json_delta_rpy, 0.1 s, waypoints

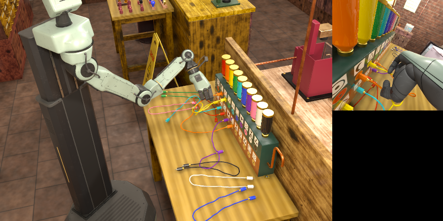R 378 567 149, 23 15 -96, 79 -60 10, 14, tips 22 33 129, 23 79 131, 8 53 89, -13 48 79. Base. Camera 1251 -811 1331, -52 60 -61, 78 62 -6

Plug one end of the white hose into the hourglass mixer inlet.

{"arm": {"position": {"x": 5.0, "y": -28.7, "z": 2.0}, "rotation": {"roll": -2.9, "pitch": 2.2, "yaw": 8.0}, "thumb": {"thumb_x": 0.1, "thumb_y": -0.2, "thumb_z": 0.0}, "index": {"index_x": 0.0, "index_y": 0.1, "index_z": 0.0}, "middle": {"middle_x": 0.0, "middle_y": -0.3, "middle_z": -0.4}, "ring": {"ring_x": 0.0, "ring_y": 0.0, "ring_z": -0.7}}, "base": {"forward": 0.3, "left": 0.0, "turn_left": 0.1}}
